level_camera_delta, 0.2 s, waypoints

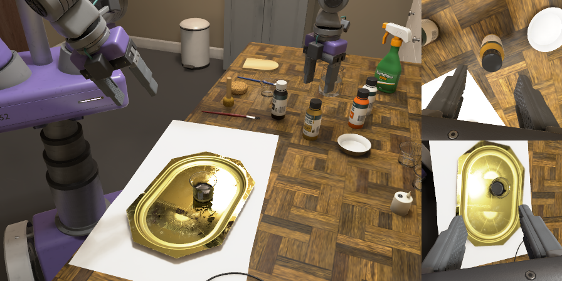R -144 332 641, 40 88 25, 91 -37 -17, 64. L 282 446 911, 0 100 0, 59 0 -81, 58. Camera 1361, 0 57 82, 100 0 0

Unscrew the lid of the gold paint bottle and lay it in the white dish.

L502500502500498500500
